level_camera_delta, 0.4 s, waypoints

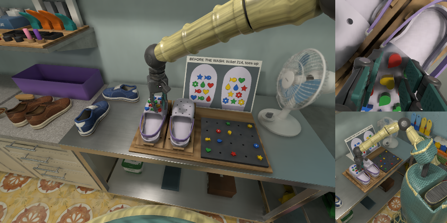R -42 449 546, 0 100 0, -96 0 -27, 35. Base. Camera 614, 0 67 74, 100 0 0

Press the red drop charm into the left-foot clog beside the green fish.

R498494505510500503499 B500500500
